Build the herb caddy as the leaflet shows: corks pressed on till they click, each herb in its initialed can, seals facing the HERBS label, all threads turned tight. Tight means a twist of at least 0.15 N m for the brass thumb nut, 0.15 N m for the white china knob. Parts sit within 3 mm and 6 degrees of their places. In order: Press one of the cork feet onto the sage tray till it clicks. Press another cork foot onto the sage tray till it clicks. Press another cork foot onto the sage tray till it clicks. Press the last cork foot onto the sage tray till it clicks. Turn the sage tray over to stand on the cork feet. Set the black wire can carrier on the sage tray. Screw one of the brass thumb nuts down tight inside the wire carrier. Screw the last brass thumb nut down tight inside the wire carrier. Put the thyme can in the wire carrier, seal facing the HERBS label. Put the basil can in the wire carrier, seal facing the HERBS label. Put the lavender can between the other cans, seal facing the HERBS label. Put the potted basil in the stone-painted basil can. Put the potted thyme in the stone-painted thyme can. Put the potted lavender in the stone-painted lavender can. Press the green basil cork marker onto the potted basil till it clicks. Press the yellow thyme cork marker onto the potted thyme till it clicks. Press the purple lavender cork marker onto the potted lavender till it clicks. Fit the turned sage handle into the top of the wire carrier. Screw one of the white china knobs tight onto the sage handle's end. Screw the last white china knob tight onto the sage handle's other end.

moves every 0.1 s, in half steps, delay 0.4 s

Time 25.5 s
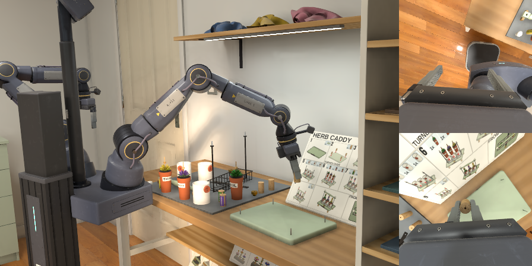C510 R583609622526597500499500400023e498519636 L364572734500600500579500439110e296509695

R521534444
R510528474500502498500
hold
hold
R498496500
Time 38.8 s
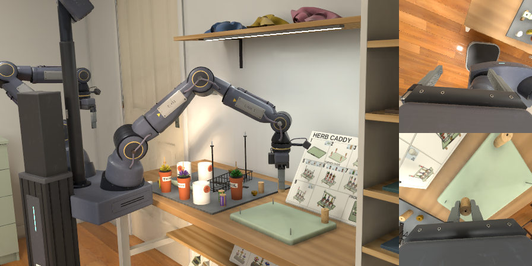C510 R565615615500600500485500401023e499521636 L364572734500600500579500439110e296509695

R496506383500522500500
R495516404498516498500
R497526442498510498500
R498526472
hold
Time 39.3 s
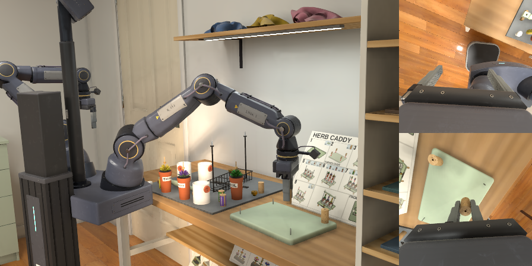C510 R565614581500600500457500410023e503528620 L364572734500600500579500439110e296509695

hold
hold
R498498500
hold
hold
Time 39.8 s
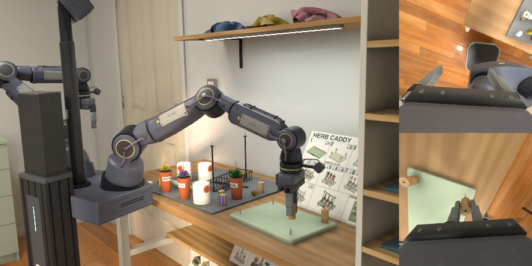C510 R564620565500600500449500414023e506536612 L364572734500600500579500439110e296509695

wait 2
R496508501
R494520503
R494528503
R496526503
R498522500
R498518500
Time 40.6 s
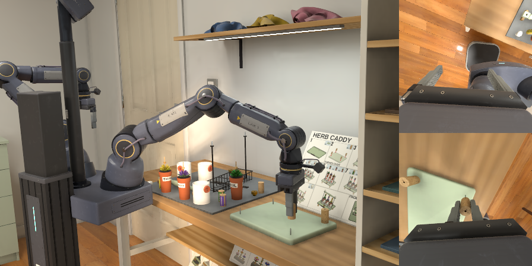C510 R564620566500600499449500414023e506536612 L364572734500600500579500439110e296509695

R498516500
R498514500
R498508500
hold
hold
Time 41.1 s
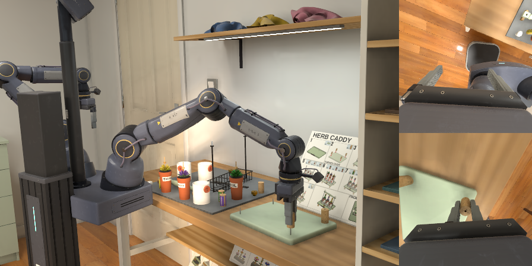C510 R564628566500600500449500414023e507539612 L364572734500600500579500439110e296509695

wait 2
R498508500
R498518500
R498524500
R498522500
R498518500
